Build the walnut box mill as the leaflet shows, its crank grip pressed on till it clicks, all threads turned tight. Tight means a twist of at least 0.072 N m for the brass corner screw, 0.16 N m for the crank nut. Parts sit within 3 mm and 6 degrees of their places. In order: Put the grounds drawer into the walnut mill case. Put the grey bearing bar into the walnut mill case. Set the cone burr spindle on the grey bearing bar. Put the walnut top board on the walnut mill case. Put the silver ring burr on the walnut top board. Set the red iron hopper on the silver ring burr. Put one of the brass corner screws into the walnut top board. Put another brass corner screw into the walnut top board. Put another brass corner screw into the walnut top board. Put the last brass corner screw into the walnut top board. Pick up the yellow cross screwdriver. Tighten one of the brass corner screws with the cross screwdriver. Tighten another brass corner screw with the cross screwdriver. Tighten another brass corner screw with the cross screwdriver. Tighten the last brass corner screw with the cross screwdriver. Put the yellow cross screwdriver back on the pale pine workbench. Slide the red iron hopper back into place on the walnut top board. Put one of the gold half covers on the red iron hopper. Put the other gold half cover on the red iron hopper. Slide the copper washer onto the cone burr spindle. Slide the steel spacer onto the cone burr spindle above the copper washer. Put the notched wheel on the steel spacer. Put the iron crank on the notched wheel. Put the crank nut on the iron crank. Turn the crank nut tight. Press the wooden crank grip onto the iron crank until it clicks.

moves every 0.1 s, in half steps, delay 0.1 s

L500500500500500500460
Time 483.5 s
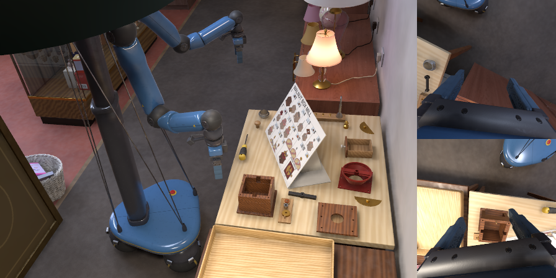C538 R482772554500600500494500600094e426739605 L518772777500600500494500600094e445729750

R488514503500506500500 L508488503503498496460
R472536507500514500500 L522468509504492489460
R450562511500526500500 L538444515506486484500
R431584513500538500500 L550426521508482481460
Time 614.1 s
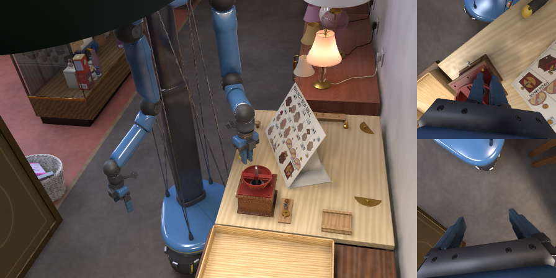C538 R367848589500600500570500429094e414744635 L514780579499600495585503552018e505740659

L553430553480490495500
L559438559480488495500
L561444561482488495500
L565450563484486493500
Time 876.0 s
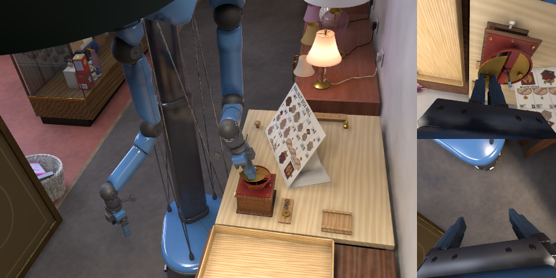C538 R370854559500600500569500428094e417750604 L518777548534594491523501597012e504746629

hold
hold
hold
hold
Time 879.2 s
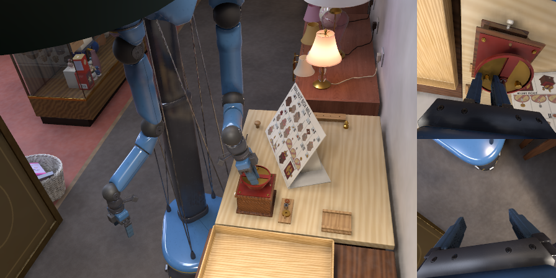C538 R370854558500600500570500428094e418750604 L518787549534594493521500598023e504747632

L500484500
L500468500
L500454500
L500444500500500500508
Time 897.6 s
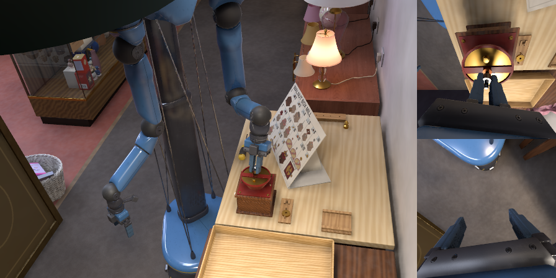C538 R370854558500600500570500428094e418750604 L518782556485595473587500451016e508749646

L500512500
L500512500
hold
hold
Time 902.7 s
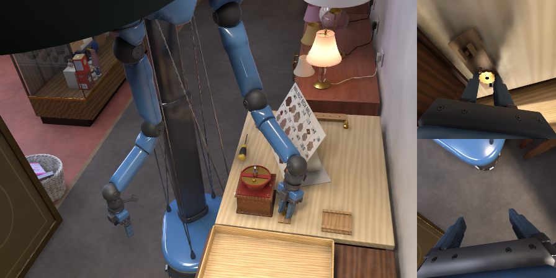C538 R370854558500600500570500428094e418750604 L544823535479597484560500420032e526735611

hold
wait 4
L500488500
L500472500500498500500
L500454502500492500500
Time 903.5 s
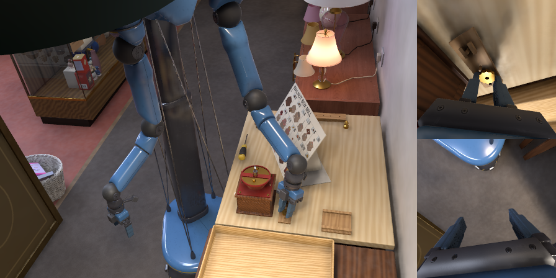C538 R370854558500600500570500428094e418750604 L545820534479597484561500420032e525736612

L498438502502486500500
L496418504502476498500
L494402504502466498500
L490398509502460500500
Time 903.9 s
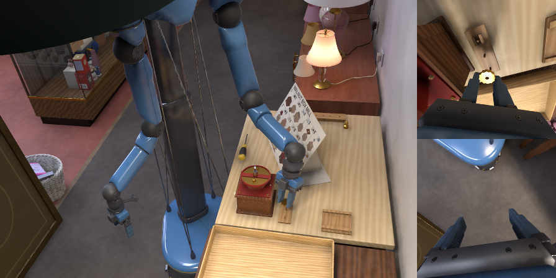C538 R370854558500600500570500428094e418750604 L544802535484597481574499433032e521741619

L485398513502460500500
L477400519502458500500
L469404524502456500500
L458414534500456500500
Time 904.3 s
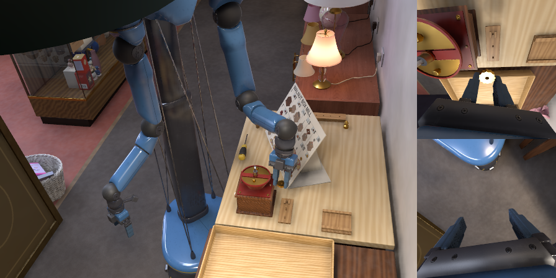C538 R370854558500600500570500428094e418750604 L539780539491597478591500460032e517744624

L448426541500458500500
L435444551498460502500
L429464557498462502500
L435496551498468502500
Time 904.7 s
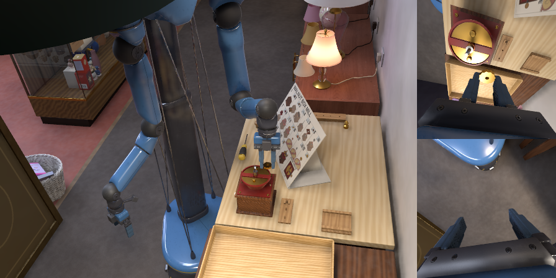C538 R370854558500600500570500428094e418750604 L526767550498597475599499489032e511747634

L448524540498476502500
L471534523500488502500
L492532508
L500520500
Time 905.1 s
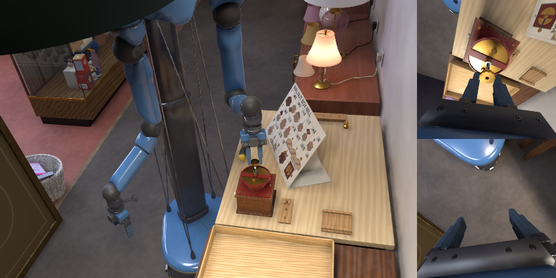C538 R370854558500600500570500428094e418750604 L519772556500597474600500500032e507749643

hold
hold
L500500500
hold
L500504500
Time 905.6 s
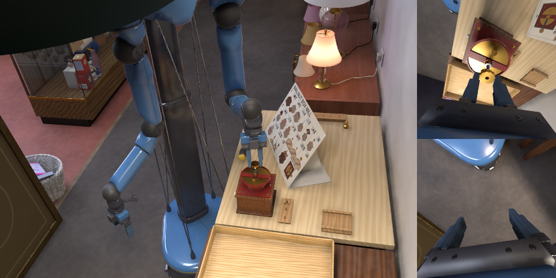C538 R370854558500600500570500428094e418750604 L519773556500597474600500500032e507749643

L500506500500500498500
L500510500
L500512500
L500512500
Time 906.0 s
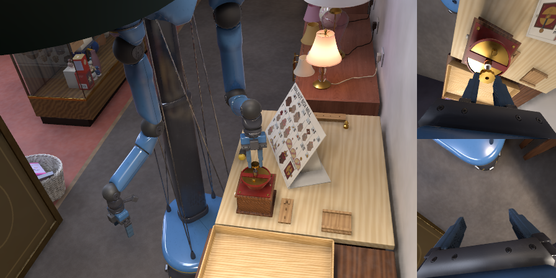C538 R370854558500600500570500428094e418750604 L519774555501597474600499500032e507749643

L500512500
L500512502
L500512502
L500512500
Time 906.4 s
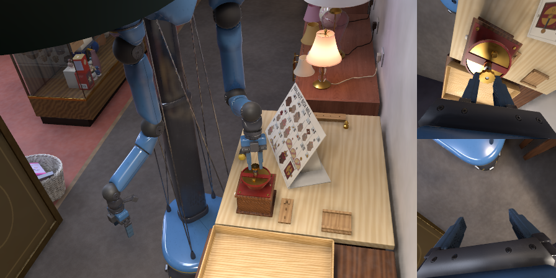C538 R370854558500600500570500428094e418750604 L519777556501597474600499500032e507749645

L500512500
L500512500
L500512500
L500512500
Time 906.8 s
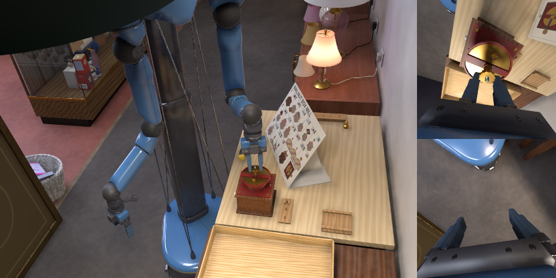C538 R370854558500600500570500428094e418750604 L519779556501597474600499500032e507749645

L500512500
L500510500
hold
hold
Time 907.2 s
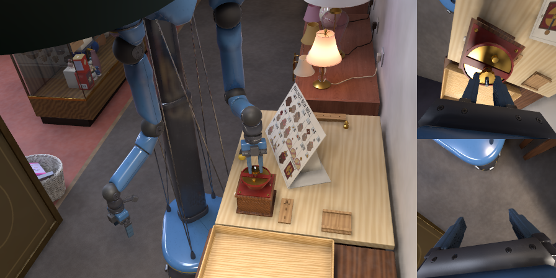C538 R370854558500600500570500428094e418750604 L519781556501597474600499500032e507749646

L500504500500500500510
hold
hold
hold
hold
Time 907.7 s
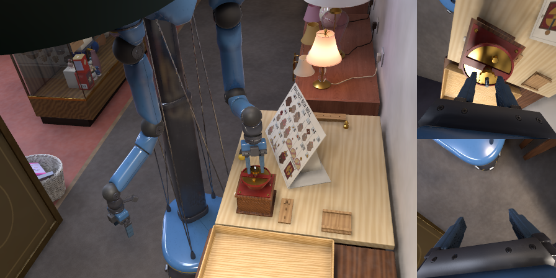C538 R370854558500600500570500428094e418750604 L519782555501597474600499500042e507750646

L500500500
L500496500
L500482500
L500470498500500500482
L503464486
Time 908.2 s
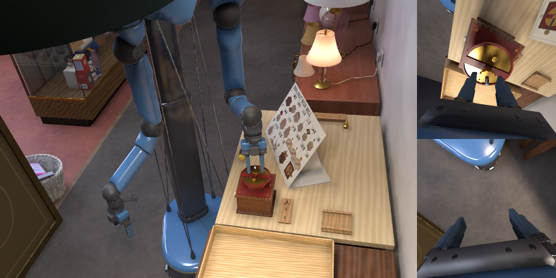C538 R370854558500600500570500428094e418750604 L519779556501597474600499500042e507749645

L512468469
L531484441500496500500
L554498423500492500500
L576502426500490500500
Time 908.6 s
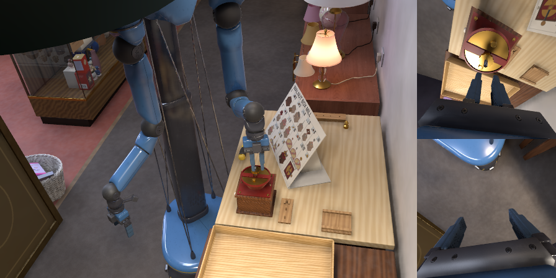C538 R370854558500600500570500428094e418750604 L524774546501597474600499502024e510747632

L589500442500488500500
L600496461500486500500
L607494477500484500500
L609496491500484498500
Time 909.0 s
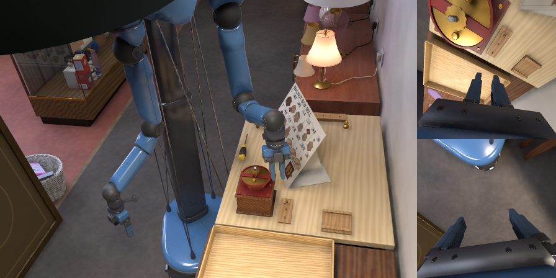C538 R370854558500600500570500428094e418750604 L544773534503597475599500512024e519741620

L608496501500484498500
L608496511500484500500
L607496519500484500500
L605496527500484498500
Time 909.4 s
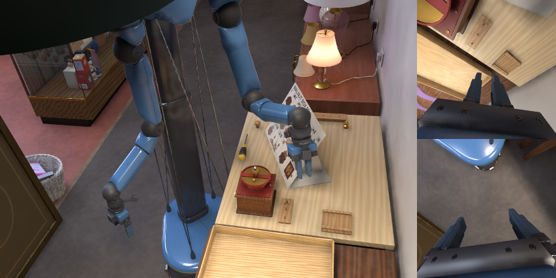C538 R370854558500600500570500428094e418750604 L568772535506597476597500524024e528738616

L602498535500484498500
L598498541500486500500
L596498547500486500500
L593500555500484498500
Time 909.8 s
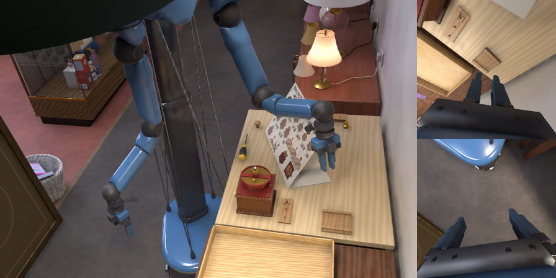C538 R370854558500600500570500428094e418750604 L590771543509597476594500535024e538735617

L591500559500484498500
L587500564500484500500
L583502570502484500500
L578502574502486500500
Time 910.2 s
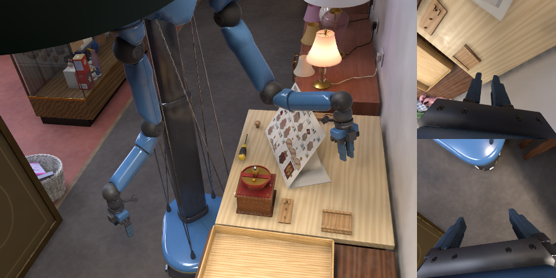C538 R370854558500600500570500428094e418750604 L610771557512597478589500546024e546733622

L576502576500486500500
L572504582500484500500
L568504585500484498500
L562504587500486498500
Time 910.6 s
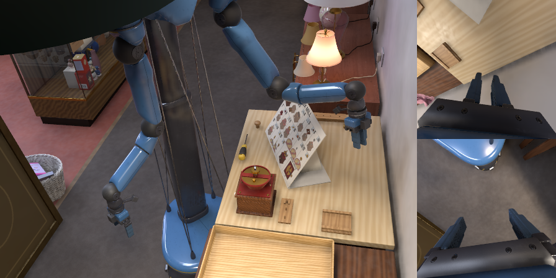C538 R370854558500600500570500428094e418750604 L627772574514597480583500556024e553731628

L556506591500486500500
L553506595502484500500
L549508597502484500500
L543510598500484500500
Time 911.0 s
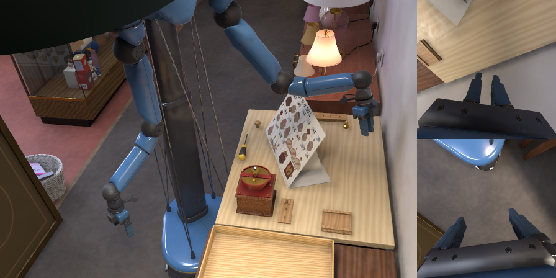C538 R370854558500600500570500428094e418750604 L640773594516597482576500565024e558730636

L537510600500484498500
L531510602500486498500
L527510605500486500500
L521512605500484500500
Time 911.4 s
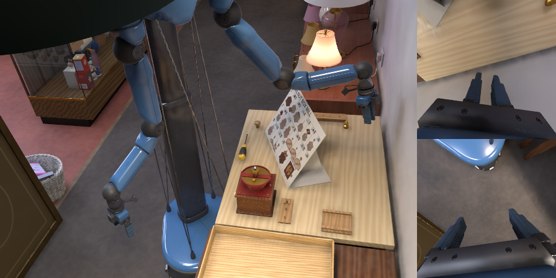C538 R370854558500600500570500428094e418750604 L647775617518597483568500573024e560731645

L517514605500484500500
L511516607502486500500
L505516606502486500500
L499516606500484500500
